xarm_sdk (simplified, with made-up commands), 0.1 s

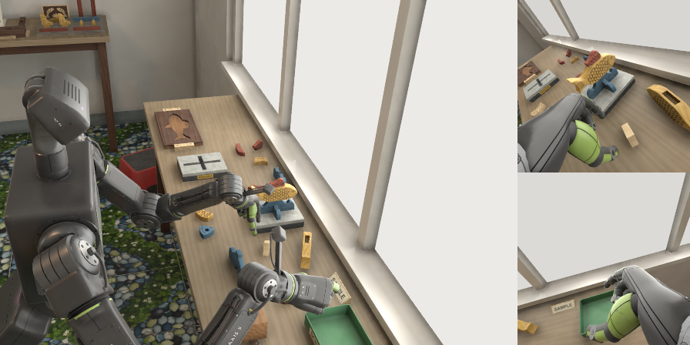R 557 -239 244, 35 63 -70, 87 -49 0, 49, tips 15 3 124, 15 90 125, 6 44 74, -10 40 66, -21 39 60. L 541 189 95, 21 -15 -97, -42 -91 5, 34, tips 15 -13 125, 15 -81 126, 7 -43 74, -10 -40 66, -21 -39 60. Base. Camera 156 -1044 1105, 25 81 -54, 96 -27 4
right.set_servo_cartesian([557.0, -238.5, 244.0, 179.8, -45.8, 61.0])
right.set_gripper_position(433)
right.move_thumb(15.3, 3.1, 124.2)
right.move_index(14.7, 90.4, 125.2)
right.move_middle(6.3, 43.5, 73.9)
right.move_ring(-9.8, 40.2, 65.6)
right.move_little(-21.4, 39.0, 59.5)
left.set_servo_cartesian([540.6, 188.7, 95.2, 177.1, -14.8, -24.1])
left.set_gripper_position(304)
left.move_thumb(14.9, -13.0, 124.8)
left.move_index(15.1, -81.4, 125.8)
left.move_middle(6.6, -43.4, 74.2)
left.move_ring(-9.6, -39.7, 65.8)
left.move_little(-21.1, -39.1, 59.8)
base.move(0.0, 0.0, 0.0)

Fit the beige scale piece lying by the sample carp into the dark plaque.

right.set_servo_cartesian([556.7, -238.5, 244.1, 179.8, -45.8, 61.0])
right.set_gripper_position(428)
right.move_thumb(15.3, 3.2, 124.2)
right.move_index(15.5, 90.2, 125.3)
right.move_middle(6.3, 42.8, 73.8)
right.move_ring(-9.8, 39.4, 65.5)
right.move_little(-21.6, 39.1, 59.5)
left.set_servo_cartesian([555.2, 182.3, 91.7, 175.4, -6.2, -24.8])
left.set_gripper_position(307)
left.move_thumb(15.0, -12.4, 124.8)
left.move_index(15.2, -81.7, 125.8)
left.move_middle(6.5, -43.3, 74.2)
left.move_little(-20.6, -39.2, 60.0)
